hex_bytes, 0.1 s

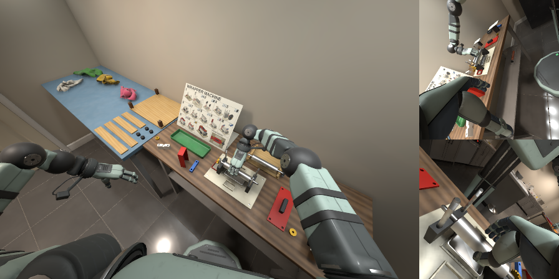R 139 614 336, 5 100 -4, -59 0 -81, 41, tips 13 12 104, 18 66 105, 3 67 106, -11 67 102. L -342 526 232, 0 100 0, -97 0 -25, 81, tips 13 9 104, 20 -88 105, 5 -89 105, -8 -34 55. Base. Camera 711, 0 75 66, 100 0 0

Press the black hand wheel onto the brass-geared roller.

8147FC70D8008008007D7800800800800800800800800800800800800800800800800800800000800800800800800800800800800800800800800800800
